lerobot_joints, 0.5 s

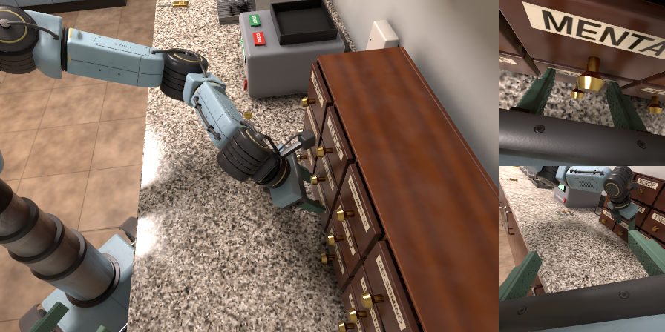R joints 40 14 -25 84 -72 81 -89, 464 0 182, -20 97 -11, 87 23 44, 110. L joints 52 46 -48 87 25 -88 71, 588 434 78, 46 47 -75, 71 -71 0, 64. Torso joints 326. Camera 724 86 671, -39 44 -81, 79 62 -4
{"right_j1.pos": 40.5, "right_j2.pos": 14.3, "right_j3.pos": -25.1, "right_j4.pos": 83.5, "right_j5.pos": -71.9, "right_j6.pos": 80.9, "right_j7.pos": -89.4, "right_grip.pos": 100, "left_j1.pos": 52.3, "left_j2.pos": 46.4, "left_j3.pos": -48.1, "left_j4.pos": 87.2, "left_j5.pos": 24.6, "left_j6.pos": -87.6, "left_j7.pos": 71.1, "left_grip.pos": 59, "t1.pos": 325.8}

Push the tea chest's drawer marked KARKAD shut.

{"right_j1.pos": 40.5, "right_j2.pos": 14.3, "right_j3.pos": -25.1, "right_j4.pos": 83.6, "right_j5.pos": -71.9, "right_j6.pos": 80.9, "right_j7.pos": -89.4, "right_grip.pos": 100, "left_j1.pos": 52.2, "left_j2.pos": 48.7, "left_j3.pos": -48.5, "left_j4.pos": 103.3, "left_j5.pos": 26.1, "left_j6.pos": -100.3, "left_j7.pos": 77.8, "left_grip.pos": 100, "t1.pos": 325.3}
